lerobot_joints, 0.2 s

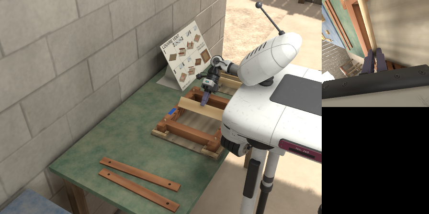R joints 107 96 -86 100 -40 97 -2, 525 -269 124, -1 69 -72, 0 -72 -69, 7. Torso joints 561. Base. Camera -81 1002 1171, 45 -66 -60, -84 -54 -4
{"j1.pos": 106.5, "j2.pos": 95.9, "j3.pos": -85.5, "j4.pos": 100.5, "j5.pos": -39.6, "j6.pos": 96.6, "j7.pos": -1.9, "grip.pos": 6, "t1.pos": 560.9, "forward.pos": 0.0, "left.pos": 0.0, "turn_left.pos": 0.0}

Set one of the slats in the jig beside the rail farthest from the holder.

{"j1.pos": 107.1, "j2.pos": 94.1, "j3.pos": -86.6, "j4.pos": 104.1, "j5.pos": -39.9, "j6.pos": 93.8, "j7.pos": -0.5, "grip.pos": 0, "t1.pos": 560.9, "forward.pos": 0.0, "left.pos": 0.0, "turn_left.pos": 0.0}
